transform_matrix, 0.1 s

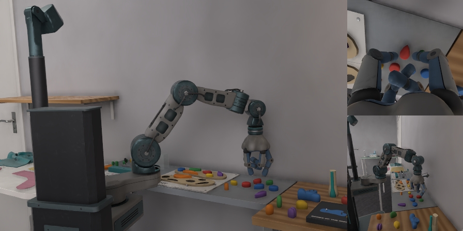R 385 -497 47, 0 0 -100, -74 -67 0, 0, tips 0 -37 157, 37 0 157, 0 -23 98, 16 0 129. Base. Camera -1170 -703 464, 94 33 -11, 33 -94 -5
matrix: 0.669 -0.744 -0.004 0.385 -0.744 -0.669 -0.002 -0.497 -0.001 0.004 -1.000 0.047; gripper: 0.000; thumb: 0.000 -0.037 0.157; index: 0.037 0.000 0.157; middle: 0.000 -0.023 0.098; ring: 0.016 0.000 0.129
base: 0.000 0.000 0.000

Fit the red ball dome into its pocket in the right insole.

matrix: 0.663 -0.749 -0.004 0.386 -0.749 -0.663 -0.002 -0.496 -0.001 0.004 -1.000 0.035; thumb: 0.000 -0.036 0.157; index: 0.038 0.000 0.158; middle: 0.000 -0.023 0.099; ring: 0.017 0.000 0.128
